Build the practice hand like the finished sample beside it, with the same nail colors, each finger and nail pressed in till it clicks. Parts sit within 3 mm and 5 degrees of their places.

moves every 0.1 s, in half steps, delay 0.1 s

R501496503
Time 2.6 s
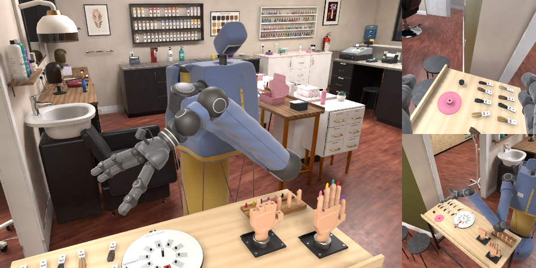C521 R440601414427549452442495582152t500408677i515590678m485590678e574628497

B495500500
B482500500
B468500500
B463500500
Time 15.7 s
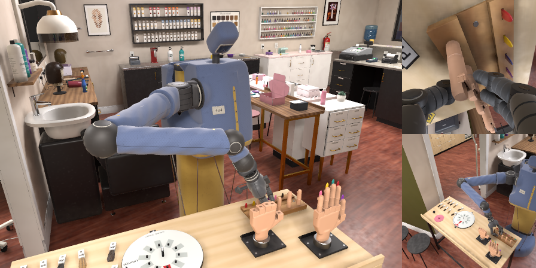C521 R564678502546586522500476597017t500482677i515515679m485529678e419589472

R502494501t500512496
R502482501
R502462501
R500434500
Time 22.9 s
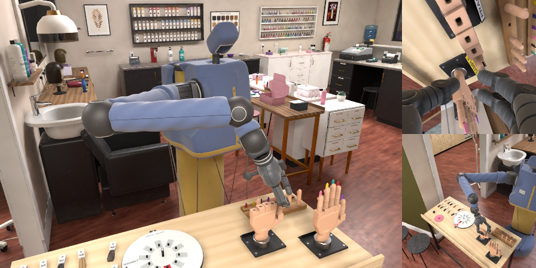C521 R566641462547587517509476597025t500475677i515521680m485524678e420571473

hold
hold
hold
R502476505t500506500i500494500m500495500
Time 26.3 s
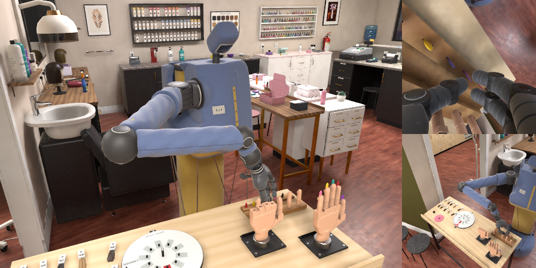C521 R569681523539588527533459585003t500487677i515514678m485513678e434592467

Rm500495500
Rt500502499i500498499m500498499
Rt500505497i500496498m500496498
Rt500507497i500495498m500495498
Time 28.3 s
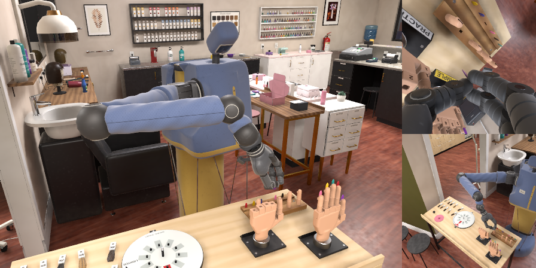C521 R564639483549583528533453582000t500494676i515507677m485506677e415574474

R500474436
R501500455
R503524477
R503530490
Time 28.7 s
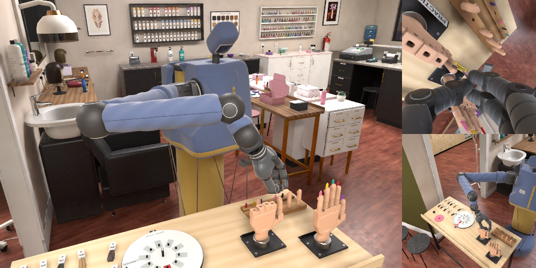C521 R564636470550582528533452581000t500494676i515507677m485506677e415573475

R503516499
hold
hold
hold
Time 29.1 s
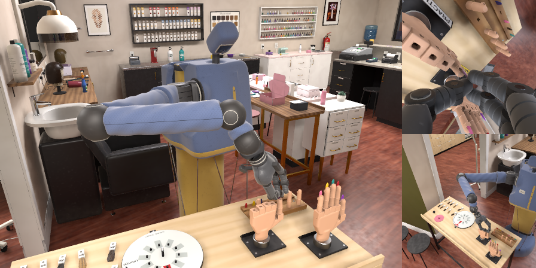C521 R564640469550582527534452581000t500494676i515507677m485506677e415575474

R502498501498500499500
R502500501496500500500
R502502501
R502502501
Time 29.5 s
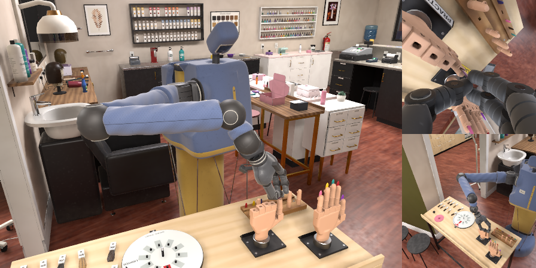C521 R564640469550582526533454582000t500494676i515507677m485506677e415575474

R502502501
R501500503
R500500504498502504500
R500498504498500508500
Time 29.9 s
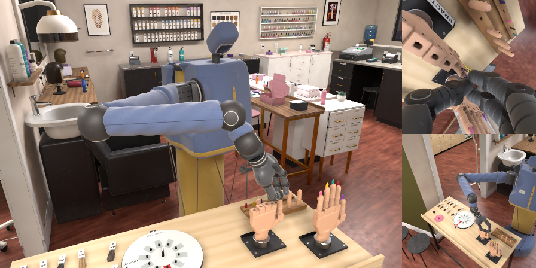C521 R564641468550583526534454582000t500494676i515507677m485506677e415575474

R507498504496496516500
R512500504498490521500e561464480
R512500504500480516500e564468482
R506500501504474509500e548478487
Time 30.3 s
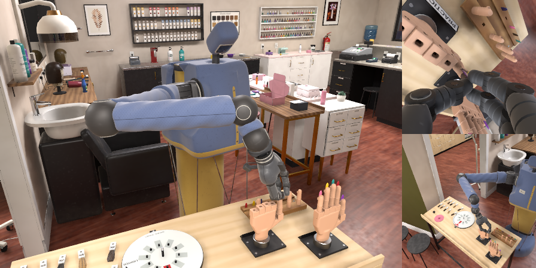C521 R565642469540588527535459584000t500494676i515507677m485506677e423571472

R502498501504480502500
hold
hold
hold
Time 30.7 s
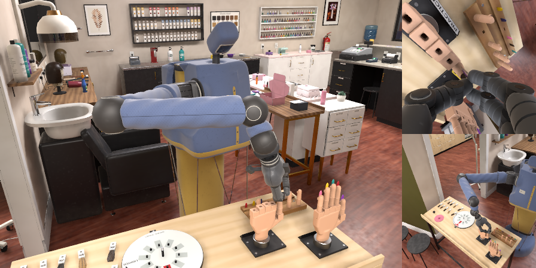C521 R566642469535588533525457587000t500494676i515507677m485506677e430567470

Rt500505498i500495498m500496499
Rt500502499i500498499m500499499
Rt500499500i500501500m500501500
Rt500498500i500502500m500502500
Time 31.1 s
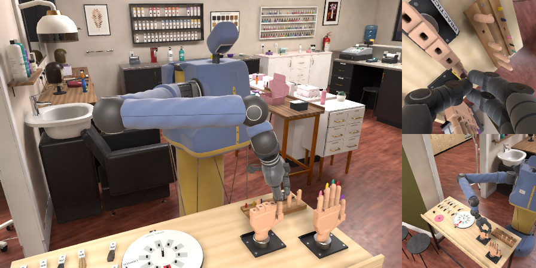C521 R566642469535588532525458587000t500494676i515508677m485507677e430567470

Rt500497500i500504500m500503500
Rt500496500i500505500m500505500
Rt500488500i500510500m500508500
Rt500486501i500507501m500508501
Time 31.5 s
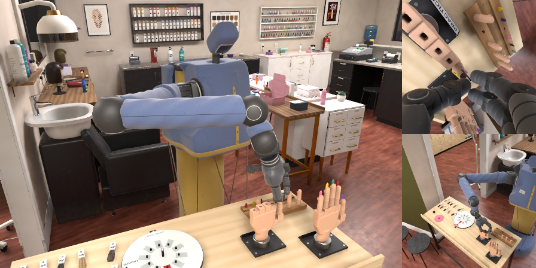C521 R566642469535588532525458587000t500491675i515512678m485510677e430567470

Rt500486501
Rt500494501
Rt500501500
hold
Rt500503500
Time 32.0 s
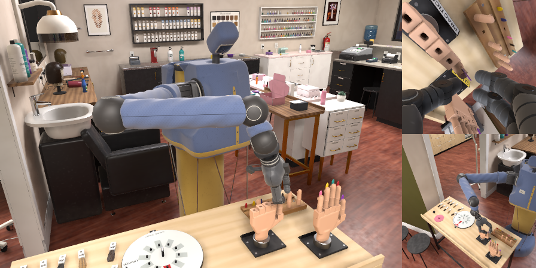C521 R566642469535588532525458587017t500478676i515518678m485517678e430567470

hold
R501494503
R499484502
R499472502500504500500
R497476496499510497500
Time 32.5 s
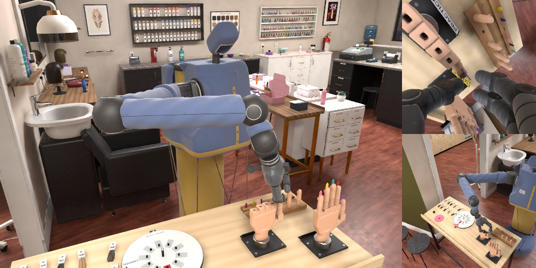C521 R566641468535588532525458587014t500481676i515518678m485517678e430567470

R497488494500516496500
R494496490499520493500
R494498490500522491500
R494498490500520491500
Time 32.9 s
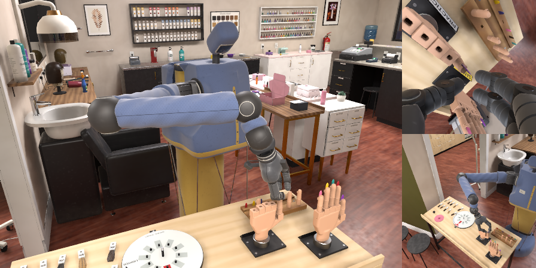C521 R565638467541587528533457584014t500481676i515518678m485517678e424568472

R497498494500518491500
hold
hold
R501496503500500500500
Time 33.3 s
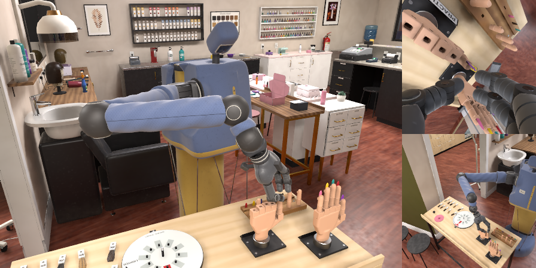C521 R564638464549584523541455579014t500481676i515518678m485517678e417572474

hold
hold
hold
R500504504
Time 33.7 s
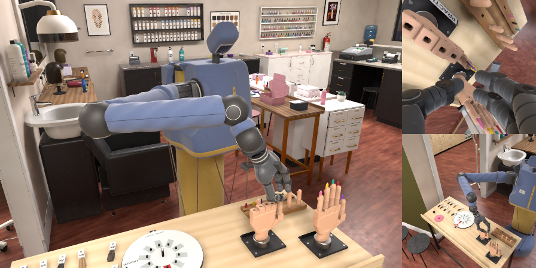C521 R564638464549584523541455579014t500481676i515518678m485517678e417572474

R503510504
R503514504
R501512503
R501510503
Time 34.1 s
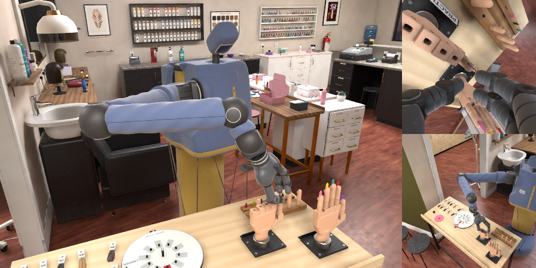C521 R564640464549584523541455579014t500481676i515518678m485517678e417573474

R501512503
R501516503i500498499
R502518501i500497499
Ri500495499
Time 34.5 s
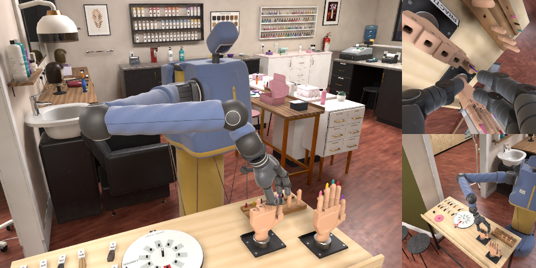C521 R564642464549584524540454579015t500481676i515521678m485517678e417574474

Ri500493500
R502502505
R502490505i500491500
R502480505e496488503
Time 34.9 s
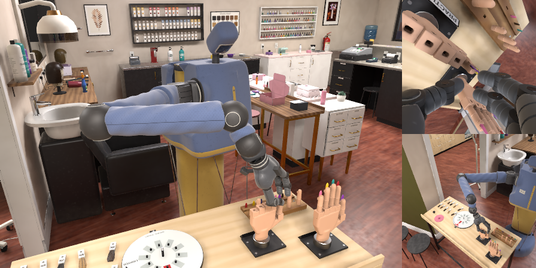C521 R564642464549584524540453579015t500481676i515521678m485517678e417575473

R500476504i500493500
R500480504i500496500
Ri500501500
Ri500504500
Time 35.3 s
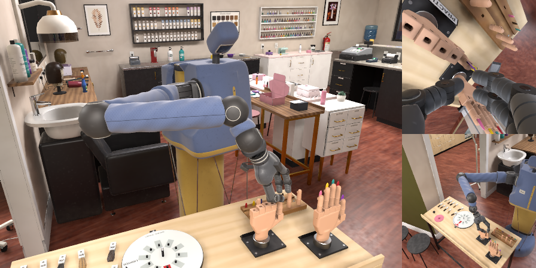C521 R564638464549584524541454579011t500481676i515513678m485517678e417572474

hold
R500494504t500496500i500507500m500504500
R501474507t500491500i500511500m500510500
R501458514498498499500m500509500
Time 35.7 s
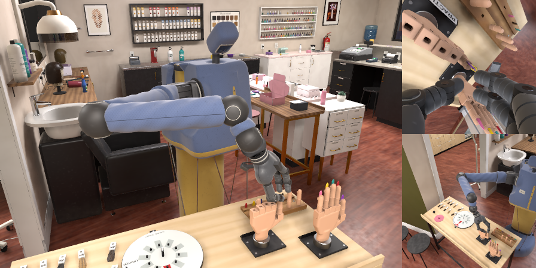C521 R564638464549584523541454579014t500481676i515517678m485518678e417572474

R503466540494492499500
R505488571492488498500
R509510593488482496500e494502503
R513524607487478495500e502504501
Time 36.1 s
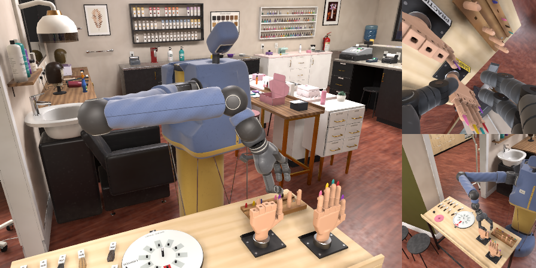C521 R564633472548585523536457583031t500472676i515526678m485526678e417570474

R518536610484474496500
R524550604484472496500
R530564591485472494500
R538576577485472494500
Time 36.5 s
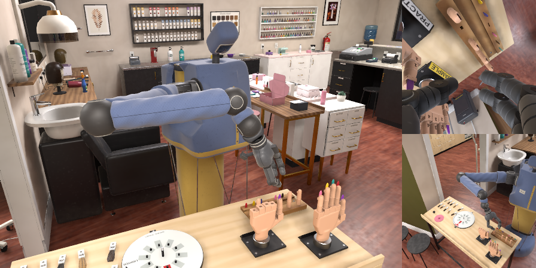C521 R568640493547586521520466592032t500472676i515527678m485526678e420571473

R536588556487476495500e542538482
R531594539488480496500e534540484
R518594521
R508590511496496498500
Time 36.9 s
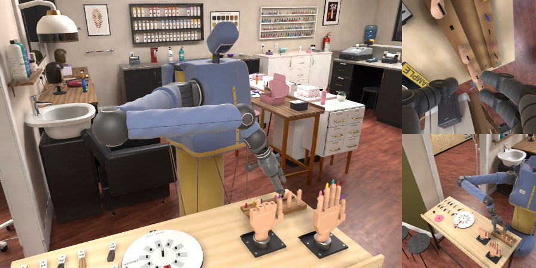C521 R575659506546586521502475597032t500472676i515527678m485526678e430578469

R503574504
R501556503
R501530503500500500500
hold
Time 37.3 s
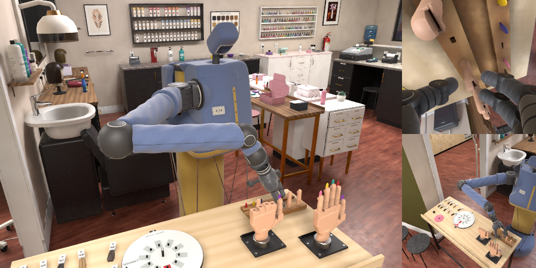C521 R576675507546586521500476597032t500472676i515527678m485526678e432588468

hold
hold
hold
Rt500509501i500493501
Ri500494502
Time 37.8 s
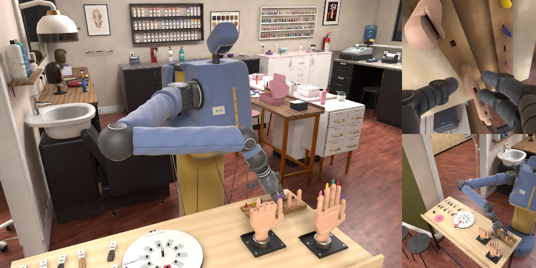C521 R576677507546586521500476597032t500472676i515527678m485526678e432589468

Rt500510500i500494501
Ri500492500
Ri500491499
Rt500502500
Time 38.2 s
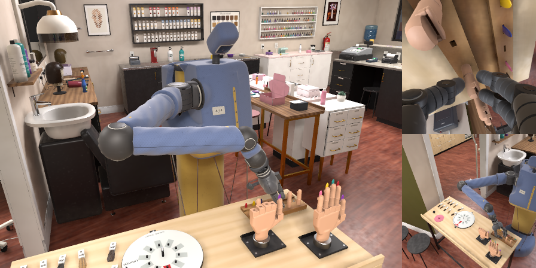C521 R576676507546586521500476597017t500483677i515519679m485526678e432589468

Ri500495499
Rt500503500i500493498
Rt500504499i500491497
Rt500505498i500489496
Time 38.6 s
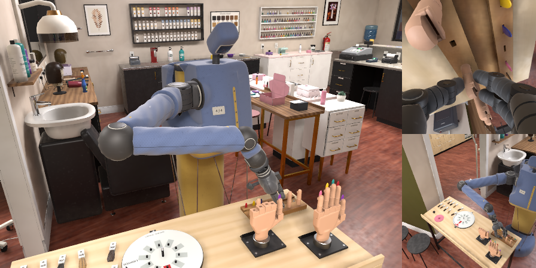C521 R576676507546586521500476597015t500483677i515515679m485526678e432589468

Rt500506497i500488495
Rt500507496
R501496503t500508496i500488495
R502482501
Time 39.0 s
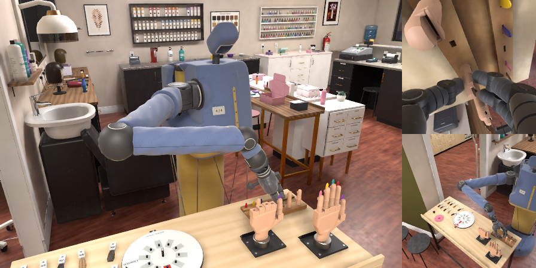C521 R576677507546586521500476597014t500483677i515513678m485526678e432589468

R500464500e490480501
R492442493e483464507
R481424485e465456511
R462420466500504500500
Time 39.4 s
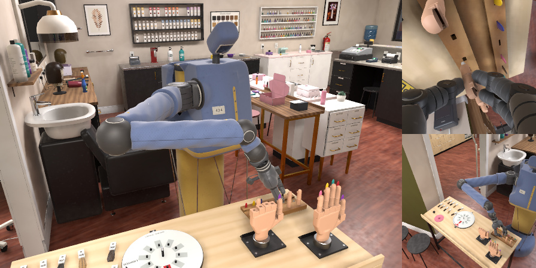C521 R575668505546586521500476597014t500483676i515513678m485526678e431585468

R446422448499506502500
R441426436
R441430432499504502500
R443434428499504502500e438474530
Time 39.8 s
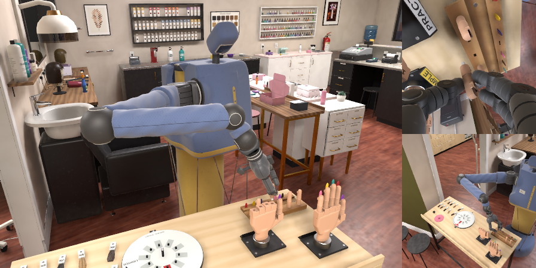C521 R564652494547586519503477597014t500483676i515513678m485526678e418577473

R444434427499506502500e443470530
R446438423498506504500
R448442420
R450446416499504502500
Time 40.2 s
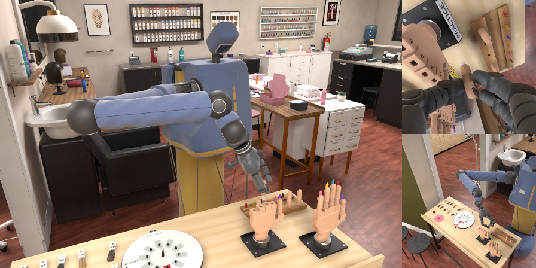C521 R552639478547587517507478597014t500483676i515513678m485526678e406572479

R454452416499506502500
R464470433
R475492450
R487518473499502502500
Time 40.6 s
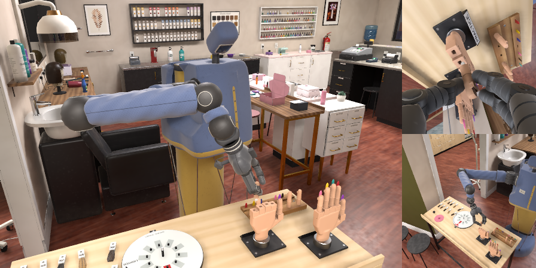C521 R543632462547587516510477597014t500483676i515513678m485526678e400570482

R496534491e495510502
R501528503
R500508504497500501500
hold
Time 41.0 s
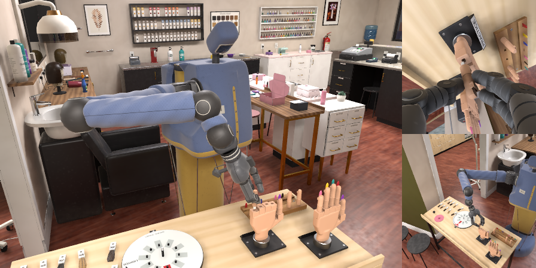C521 R541637459546587515510478597014t500483676i515513678m485526678e400571482

hold
R503498504502504501500
R503500504502506501500
R503500504504508500500
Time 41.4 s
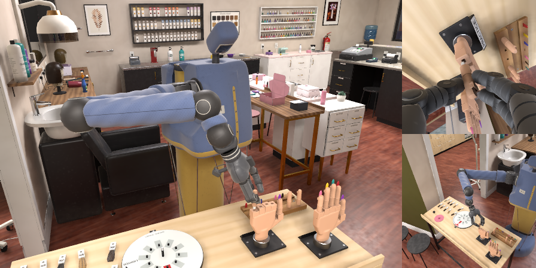C521 R541637459546587515512477597014t500483676i515513678m485526678e400571482

R501500503504508500500
R501498503504508500500
R503498504503506499500
R503500504
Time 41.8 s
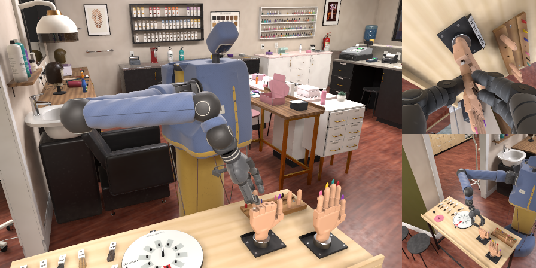C521 R542638459547587515517475595014t500483676i515513678m485526678e399572482

R501504503
R501506503
R501508503500496500500
R501510503500492500500
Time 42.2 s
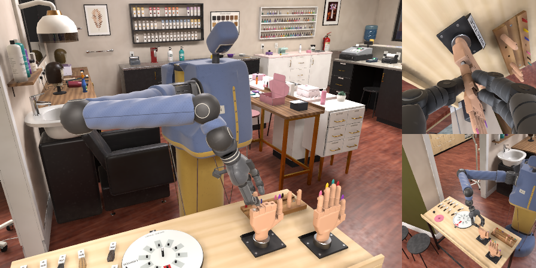C521 R542639459547587515518474595014t500483676i515513678m485526678e399572483

R501512503500490500500
hold
hold
hold
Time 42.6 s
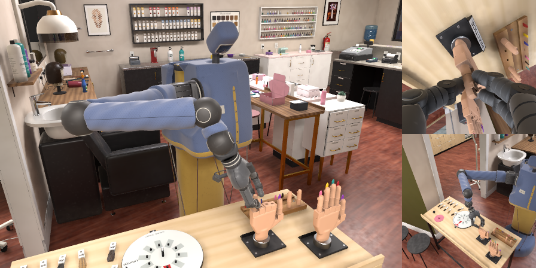C521 R542642459547587517513474596014t500483676i515513678m485526678e400573482

Rt500501500i500499500
Rt500501500i500499500
Rt500499500i500501500m500501500
Rt500498499i500501499m500503500
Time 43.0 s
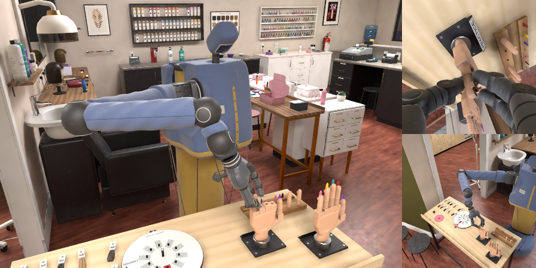C521 R542641459547587517513474596015t500482677i515515679m485526678e400573482

Rt500497499i500502499m500504500
Rt500496500i500504500m500505500
Ri500503500m500501500
Rt500496500i500507500m500498500
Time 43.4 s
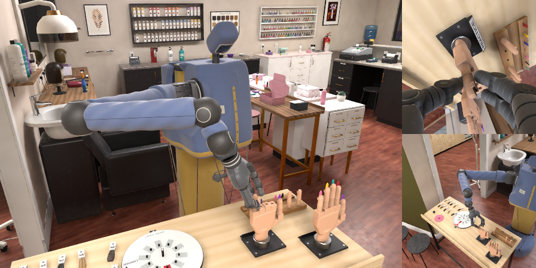C521 R542641459547587517513474596021t500480676i515516678m485530678e400573482

Rt500497500m500495500
Rm500493500
R503494504m500495500
R503476504t500499500
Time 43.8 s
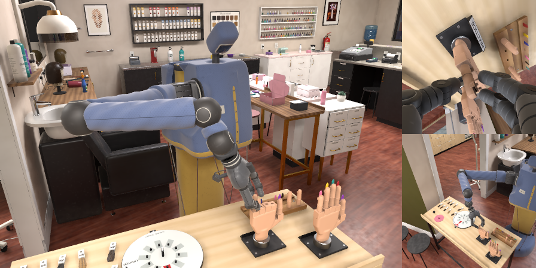C521 R542641459547587517513474596026t500476676i515523678m485526678e400573482

R501456503
R500444496
R502448488
R505468473e516480495
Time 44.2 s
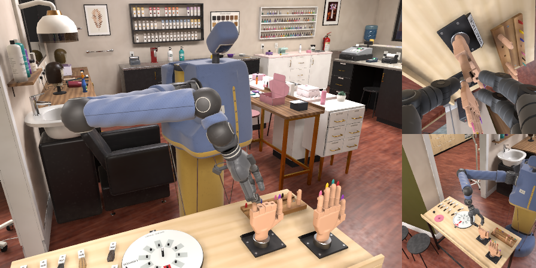C521 R542634458547587517513474596026t500475676i515523678m485524678e400571482

R506488467
R503496477
R501498494499500502500
hold
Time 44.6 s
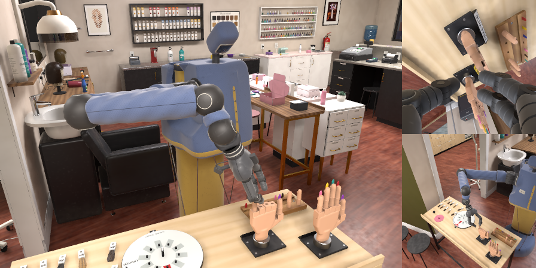C521 R542631452546587518513474596026t500475676i515523678m485524678e403568481

hold
R501500503
R499504502
R499510502
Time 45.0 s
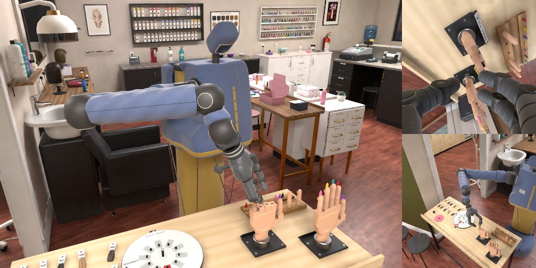C521 R542631452546587517513474596026t500475676i515523678m485524678e404568481

R499514502
R500520504
R501528503
R501534503
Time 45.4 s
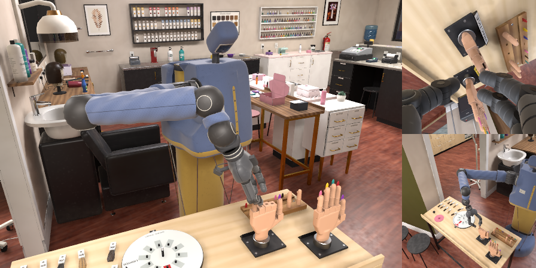C521 R542632452546587518513474596026t500475676i515524677m485524678e403569481

R499538502
Ri500498503
R498532504i500497504
R499516506i500496505
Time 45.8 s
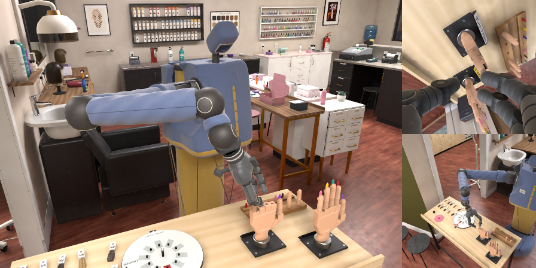C521 R542633452546587519513472595027t500475676i515526675m485524678e404569480

R499498506
R501488507i500495504
R501484507
R501484507
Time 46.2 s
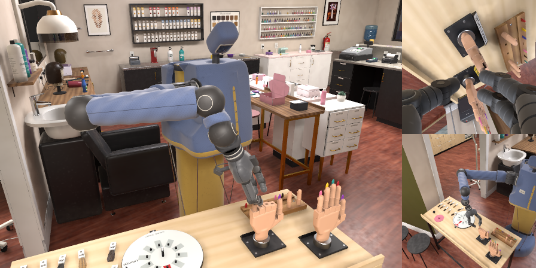C521 R542631452546587519513473595026t500475676i515523680m485524678e404569480

R502488505i500500499
Ri500502498
Ri500502498
R501494503t500503500i500495498m500496500
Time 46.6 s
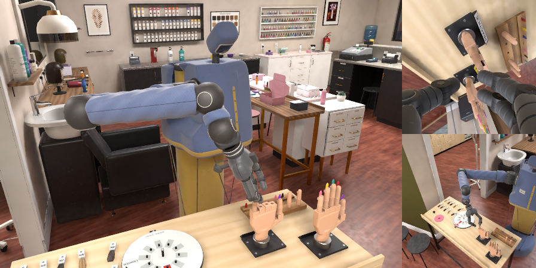C521 R542630452546587517513474596025t500475676i515522679m485524678e404568481

R502478505t500504500m500495500
R504462514t500504500i500495500m500495500
R512474536502502501500t500504500m500496500e504486502
R521498562504504502500t500502500i500499500m500498500
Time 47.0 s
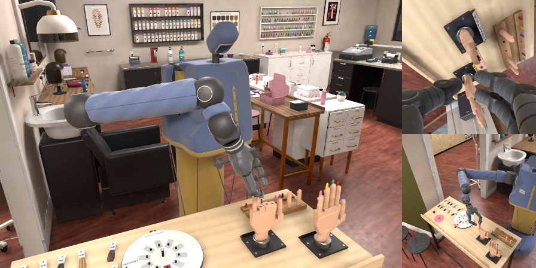C521 R543625454546587517513474596017t500479676i515518678m485519678e404567481

R528522583505504503500t500505499i500496499m500496499
R533534595507504504500t500501500i500499500m500499500
R536542601507506504500t500503499i500497499m500497499
R539542601507506504500t500499501i500502501m500501501
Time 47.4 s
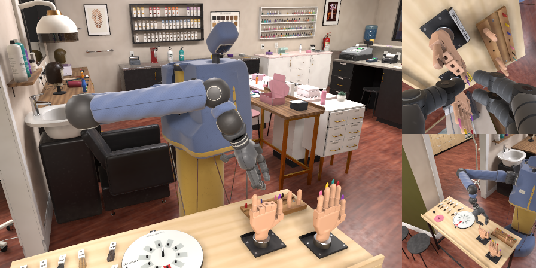C521 R548630468545588519516472594011t500482676i515515678m485516678e405567480

R539544601507506504500i500502500m500501500e521516486
R538548598507506504500e531516485
R540548594507506504500i500501500e533518481
R543550594508506502500e538524480
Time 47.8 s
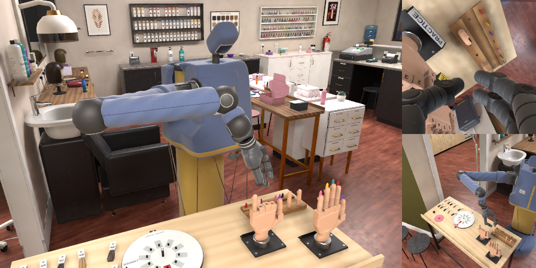C521 R557641491542588521523468592013t500481677i515517678m485517678e411570477

R544554592510506503500
R544554592507506504500
R546556588507506504500
R547558586507506504500e563530475
